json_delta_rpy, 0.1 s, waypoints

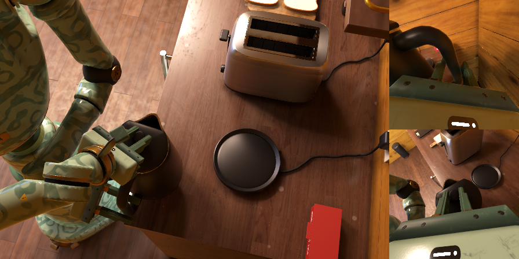R 331 268 290, -30 70 -65, 93 36 -4, 23. L 420 174 159, 78 60 -18, 48 -75 -44, 37. Camera 645 218 1045, -33 19 -93, 53 85 -2

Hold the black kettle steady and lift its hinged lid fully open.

{"right": {"position": {"x": 16.8, "y": -24.1, "z": 28.5}, "rotation": {"roll": 6.4, "pitch": 9.9, "yaw": 3.2}, "grip": 0.00}, "left": {"position": {"x": -0.4, "y": -0.1, "z": 1.0}, "rotation": {"roll": 1.6, "pitch": 0.8, "yaw": 0.0}, "grip": 0.00}}
